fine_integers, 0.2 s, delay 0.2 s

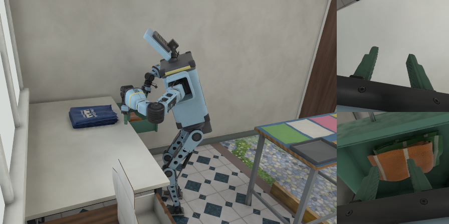R 314 -429 855, 22 10 -97, -42 91 0, 48. L 368 315 981, 1 0 -100, 17 99 1, 49. Base. Camera 147 1921 1769, -3 -91 -40, -100 0 6
31407,-42919,85528,-6299,28368,705,4809,36769,31548,98083,2609,31226,76,4938,0,0,0

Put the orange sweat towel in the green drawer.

31202,-44162,84489,-6155,28182,701,4809,36777,31551,98082,2610,31227,82,4938,1,0,-1
